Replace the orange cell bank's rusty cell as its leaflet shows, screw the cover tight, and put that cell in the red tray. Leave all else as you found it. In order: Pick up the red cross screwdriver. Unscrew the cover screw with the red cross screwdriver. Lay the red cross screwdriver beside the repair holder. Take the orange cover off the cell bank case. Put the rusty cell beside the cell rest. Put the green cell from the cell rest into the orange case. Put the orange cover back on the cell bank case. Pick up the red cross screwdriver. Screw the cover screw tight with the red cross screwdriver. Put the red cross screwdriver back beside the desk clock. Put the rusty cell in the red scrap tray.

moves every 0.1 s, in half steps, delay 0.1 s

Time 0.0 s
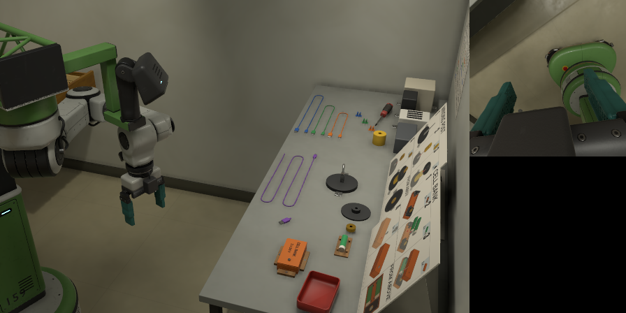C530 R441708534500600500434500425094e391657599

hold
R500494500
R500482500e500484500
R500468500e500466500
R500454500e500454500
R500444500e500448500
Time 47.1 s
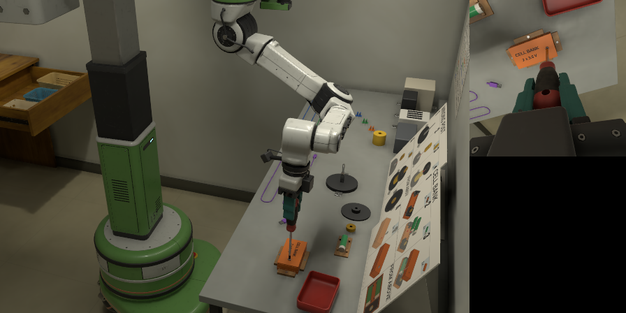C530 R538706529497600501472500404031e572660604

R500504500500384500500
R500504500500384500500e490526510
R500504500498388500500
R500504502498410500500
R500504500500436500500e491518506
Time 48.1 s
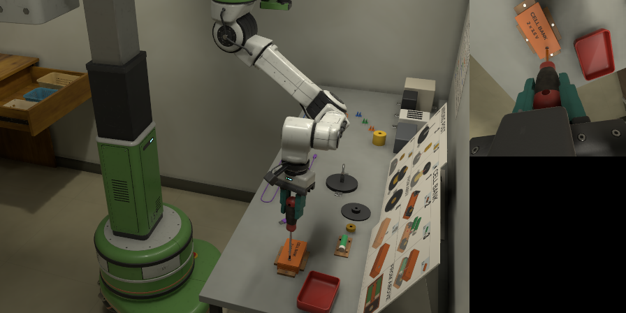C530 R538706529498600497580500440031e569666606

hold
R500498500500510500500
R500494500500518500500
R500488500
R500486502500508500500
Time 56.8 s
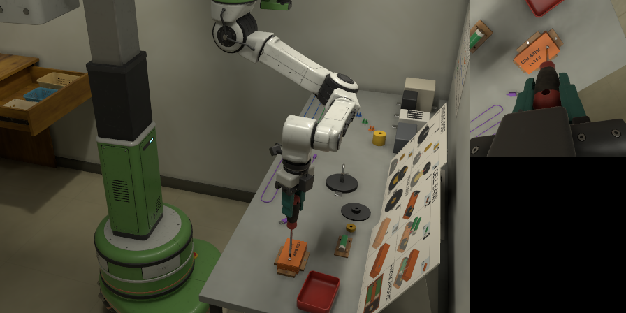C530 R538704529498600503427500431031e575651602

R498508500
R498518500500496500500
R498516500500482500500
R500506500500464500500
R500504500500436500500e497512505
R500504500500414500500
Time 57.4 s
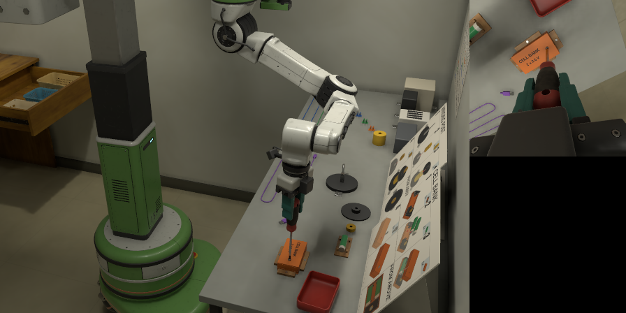C530 R538705529498600502441500419031e574653602

R500504502500402500500
R500504502500400500500e492528510
R500504502500400500500
R498504500500400500500
R498504500500400500500e489528508
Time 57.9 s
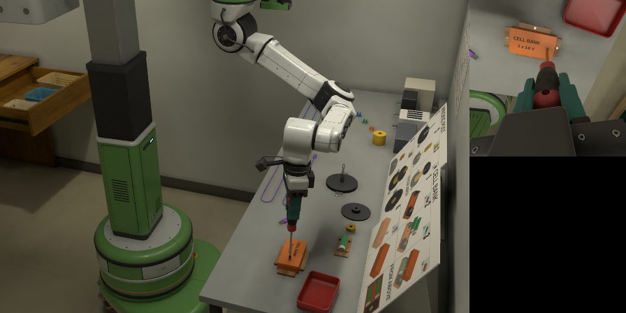C530 R538705529497600500523500403031e572660604

R500504500500404502500
R500504502500422502500
R498504500500444500500
R498504500500470500500
hold
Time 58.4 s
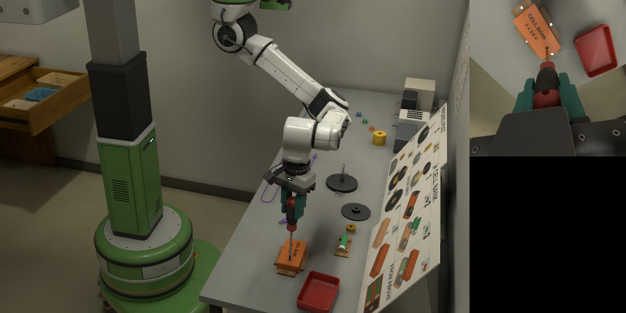C530 R538705529498600498579500439031e570665605

hold
hold
R500500500500504500506
R500494500500508500500
R500490500e508488500
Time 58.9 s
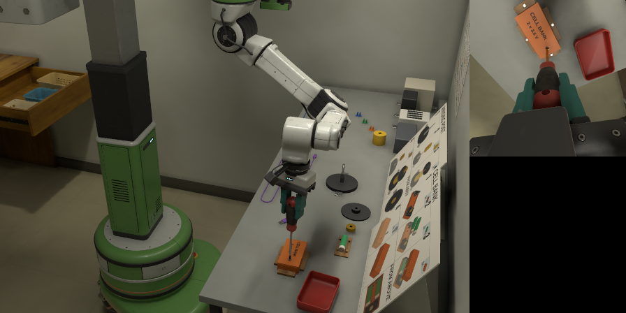C530 R538705529498600498578501438031e570665605

R500484500
R500484500
R498484500500502500500
R490490502498510500500
R482494503496522501500
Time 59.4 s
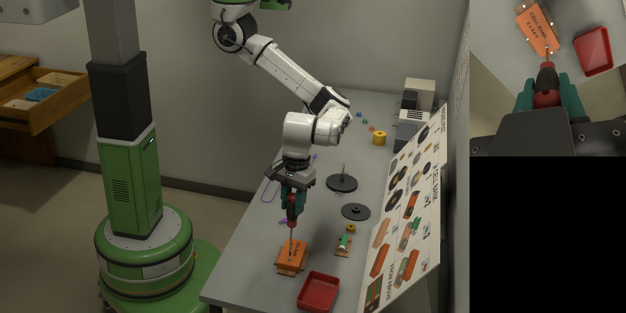C530 R537702529498600497576500435032e571663604

R478498504494540499500
R478500502492560500500
R474500501489578498500e511488506
R472500501487590496500e513484506
R470500504486596493500e514484507
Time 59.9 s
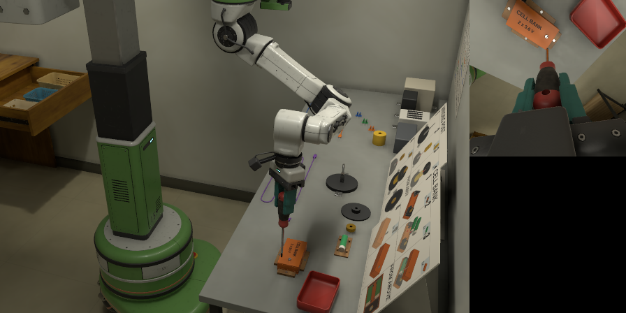C530 R531702530496599491529492404032e573661606

R468502504486600493500e511486506
R468502502484600491500e511484506
R470502502484600489500e511484506
R470502504483598485500e511482504
R470502502482598483500e513482504
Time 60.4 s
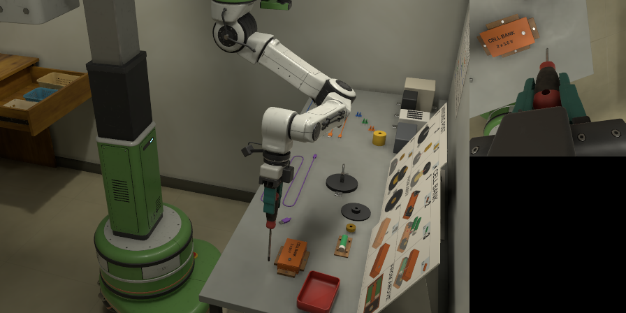C530 R523703530493598481443481420032e576657607

R468504502480598483500e511482502
R468504502480598482500e510478500
R470504504479596478500e510476498
R470504504481594477500e509474496
R470508504484584479500e505478493
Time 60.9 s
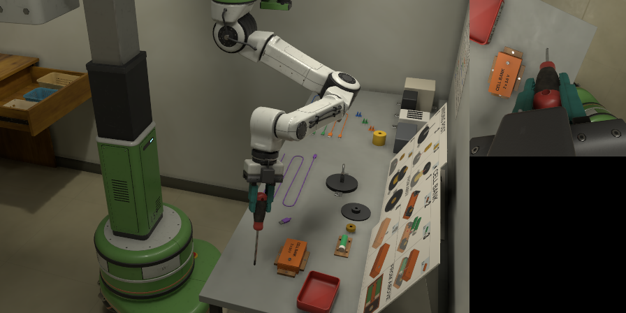C530 R515704531490595472401489497032e578651607

R474512501484570481500e503484493
R478530502489546488500
R484546503495524493500
R490550502
R497542505
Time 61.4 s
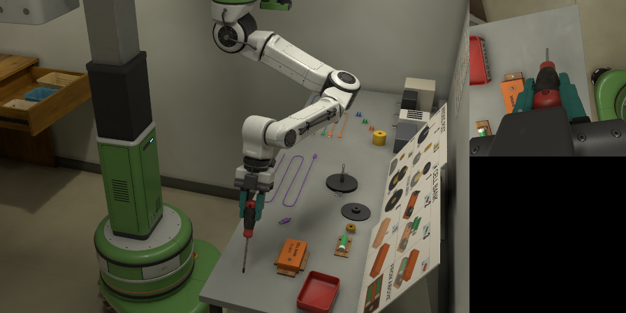C530 R510713532489594468406500534032e577653606

R506534521502500500500
R516530540506500499500
R522542559515500495500e511504524
R526560572527498491500e504500511
R526572572536498487500
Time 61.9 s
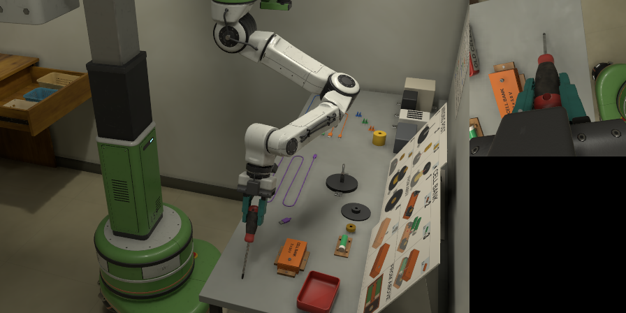C530 R514723542491596475406500534032e579655613

R523576565536500487500
R521578555532500488500
R517578544524500489500
R512570530517500493500e484522493
R506560521509500496500e487520498
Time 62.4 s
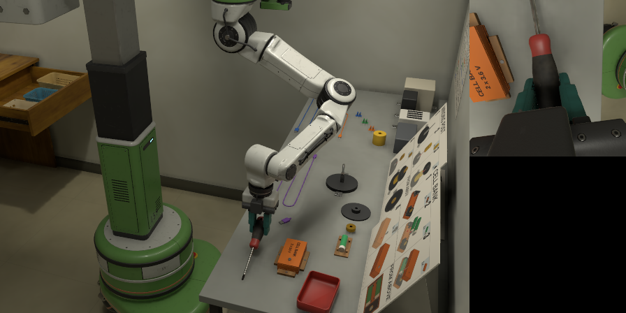C530 R518743555500600498406500534032e576661611

R504544511e493516504
R502532508
R503522504
R500516502
hold
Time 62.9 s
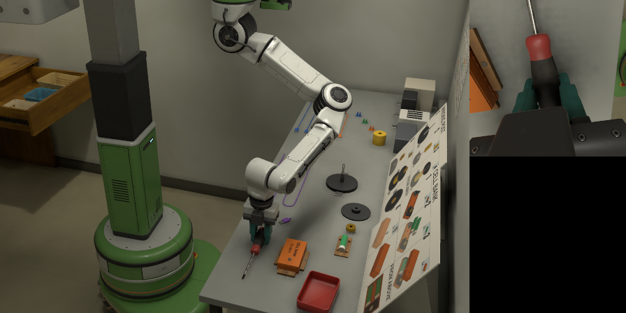C530 R519751557500600500406500534032e574664612

R500504500
hold
hold
R500502500500500500514
hold
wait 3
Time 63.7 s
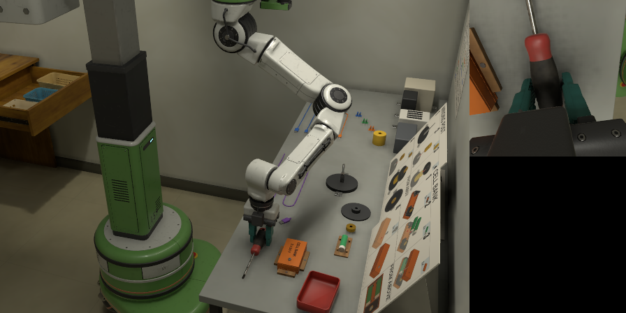C530 R519752557500600500406500534046e574665612

hold
R498492500
R498478500
R505458495500500500532
R516438487
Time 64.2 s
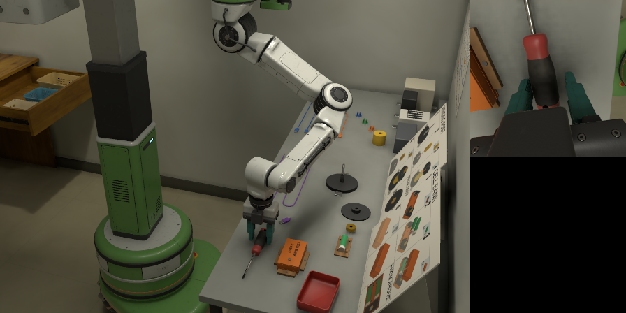C530 R519747557500600500406500534046e575663612

R536436475e522458496
R555450461e520458496
R566470452e513468495
R564484453
R555490459
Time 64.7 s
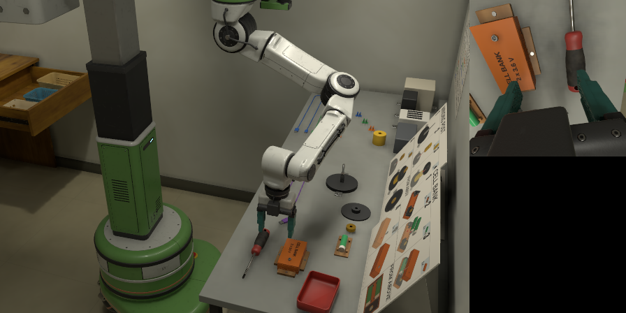C530 R533736547500600500406500534078e579654611

R548492464
R537494470
R526496479
R516498489
hold
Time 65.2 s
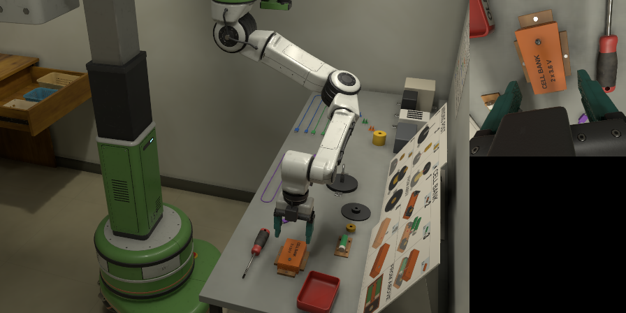C530 R542735541500600500406500534078e579653610

hold
hold
R497510494
R496522491500498500500
R493536487e485516485
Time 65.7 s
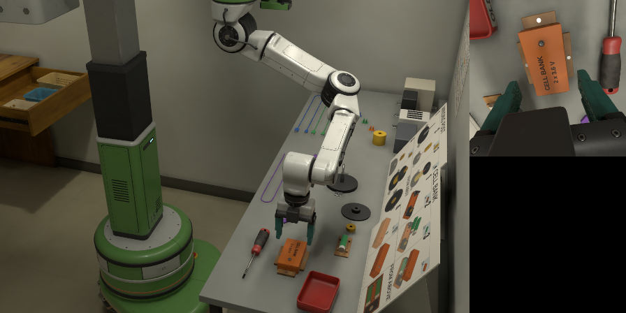C530 R541737539500600500406500533078e578654609

R493542487500496500500e483518485
R496542491e484520489
R499538496
R500530500
R498524500
